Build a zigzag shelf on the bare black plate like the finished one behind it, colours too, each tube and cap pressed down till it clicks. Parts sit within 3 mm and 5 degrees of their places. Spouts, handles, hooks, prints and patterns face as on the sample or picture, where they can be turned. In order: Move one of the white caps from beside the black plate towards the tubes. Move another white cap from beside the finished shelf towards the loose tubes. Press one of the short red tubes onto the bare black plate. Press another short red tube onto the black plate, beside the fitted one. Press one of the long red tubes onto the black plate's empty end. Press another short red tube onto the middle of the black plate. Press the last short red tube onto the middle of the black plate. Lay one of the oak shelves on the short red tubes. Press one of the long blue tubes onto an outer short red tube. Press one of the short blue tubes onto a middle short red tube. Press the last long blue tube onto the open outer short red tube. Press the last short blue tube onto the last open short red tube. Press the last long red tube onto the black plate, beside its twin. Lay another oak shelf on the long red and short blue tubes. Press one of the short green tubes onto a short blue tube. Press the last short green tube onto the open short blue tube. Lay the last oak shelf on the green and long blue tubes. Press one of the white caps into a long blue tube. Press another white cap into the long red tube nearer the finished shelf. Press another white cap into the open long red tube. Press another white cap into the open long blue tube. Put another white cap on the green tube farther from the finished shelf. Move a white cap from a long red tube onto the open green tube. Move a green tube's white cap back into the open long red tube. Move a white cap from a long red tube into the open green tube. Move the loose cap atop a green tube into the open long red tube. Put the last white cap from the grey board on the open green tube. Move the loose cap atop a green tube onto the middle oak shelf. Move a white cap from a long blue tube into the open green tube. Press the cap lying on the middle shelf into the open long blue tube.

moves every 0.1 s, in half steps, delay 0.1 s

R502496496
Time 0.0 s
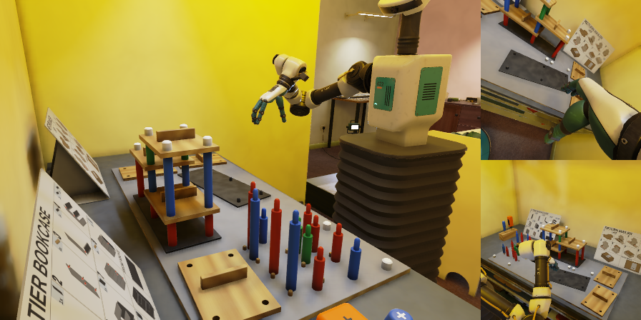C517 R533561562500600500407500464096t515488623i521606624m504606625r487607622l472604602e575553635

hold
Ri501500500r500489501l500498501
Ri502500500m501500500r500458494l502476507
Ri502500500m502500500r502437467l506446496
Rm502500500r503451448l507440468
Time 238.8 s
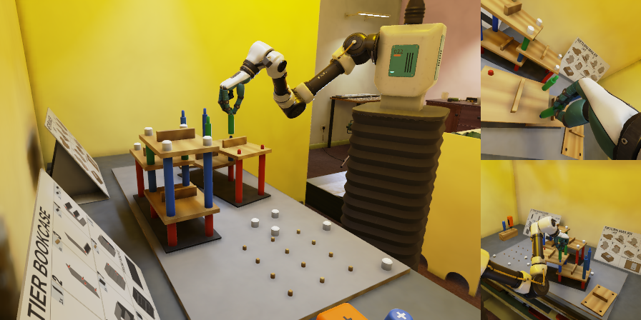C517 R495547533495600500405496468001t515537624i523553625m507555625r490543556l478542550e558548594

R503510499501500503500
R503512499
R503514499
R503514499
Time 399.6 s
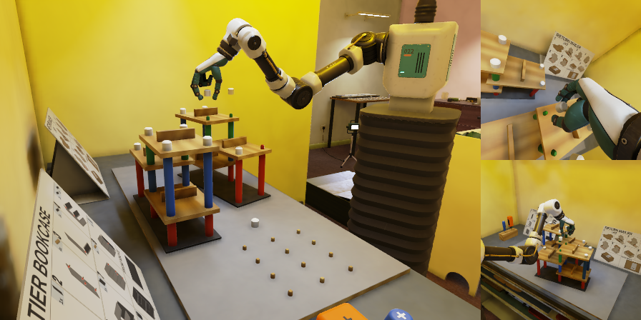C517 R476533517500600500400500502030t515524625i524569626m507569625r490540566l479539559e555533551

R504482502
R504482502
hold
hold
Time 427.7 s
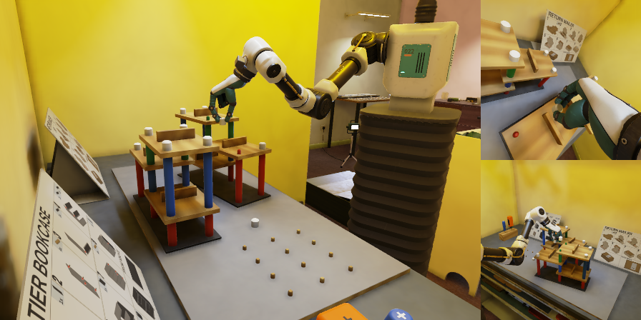C517 R488547503500600500406500534012t515534624i523561625m505561625r490543556l478542551e567539537

R459474557
R471484541
R483492527500500504500
R493496512
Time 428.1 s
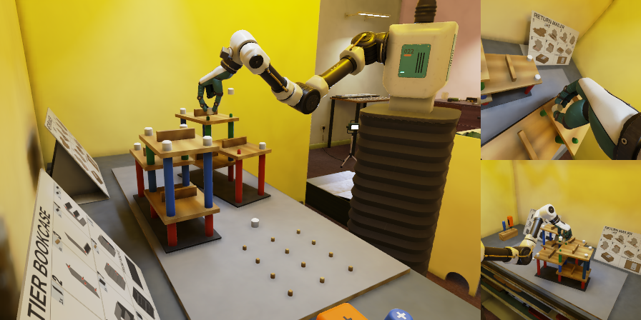C517 R478542516498600500407499536012t514534624i523561625m505561625r490543556l478542551e560536545

hold
hold
R504498500
hold
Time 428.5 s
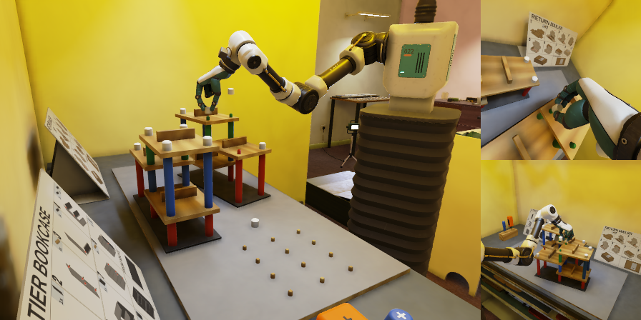C517 R477542517496600500407497536012t515534624i523561625m505561625r490543556l478542551e559536546

hold
hold
R503500499502500496500
R503506499
R504512497504502497500
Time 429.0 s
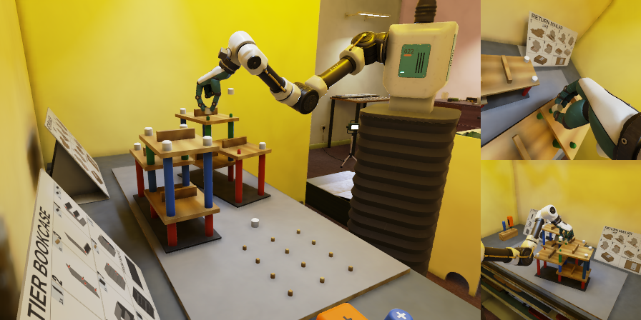C517 R477543517497600500407498536012t514534624i523561625m505561625r490543556l478542551e559536546

R503514499
R503512499500500500500
R504512502
hold
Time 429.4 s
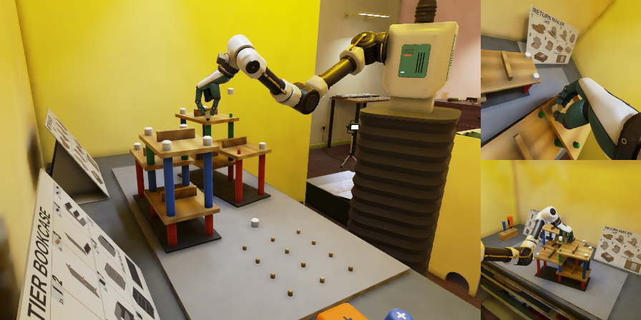C517 R477546517499600502407498536012t515534624i523561625m505561625r490543556l478542551e560537545

hold
hold
hold
hold
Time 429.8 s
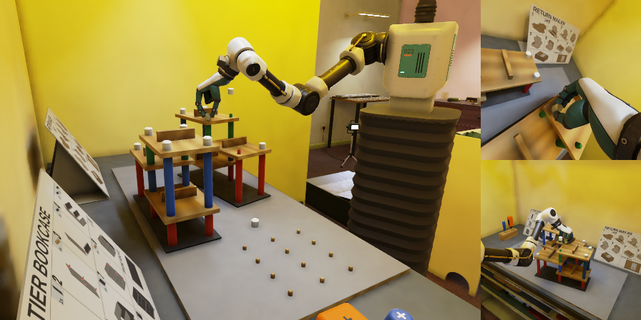C517 R477547517499600501407498536012t515534624i523561625m505561625r490543556l478542551e560538546

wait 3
Rt501512496i499494498m500494498
R504498502t500501500i500499500m500499500
Rt500498500i500502500m500502500
R504496502t500497500i500504500m500504500
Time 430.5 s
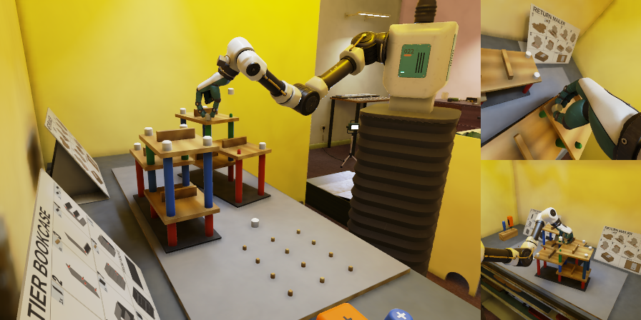C517 R477547517499600501407498536014t514533624i523562625m505562625r490543556l478542551e560538546

R502486501498500499500
R501476503497500496500t501505499i500498500m501498500r500497510l501497508
R504476502t502519495i499491498m501491497r500497508l501498507
R507486499t501503500i500497500m501496500r500498508l501499507
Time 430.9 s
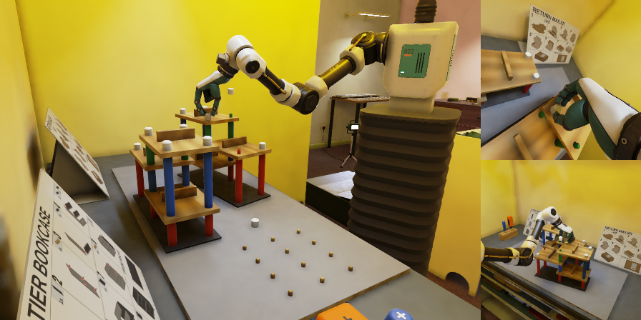C517 R476545517500600500407500536018t514531624i523565625m505565625r490542558l478540553e559536546

Rt500499502i501497501m500497501
Rt499496503m500498502
Rt500501501i500496500m500496500
R504498500t500505500i500494500m500495500
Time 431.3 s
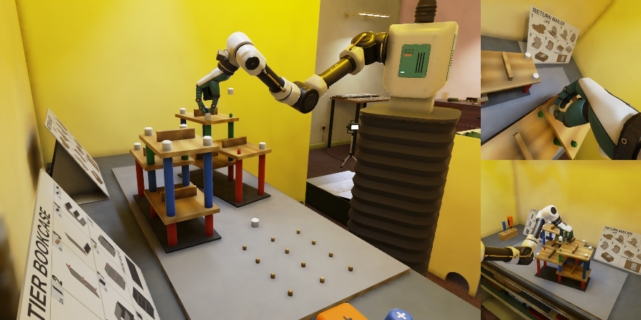C517 R477544517500600500407500536007t515536624i524559626m506559625r490540566l479539560e559536546

R504502500t500505500i500494500m500501500
R504508500t500505500i500494500m500501500
R504518500t501510497i499494498m500493498r500501499l500500499
R504526500t501506497i499496498m500493498r500501498l500500498
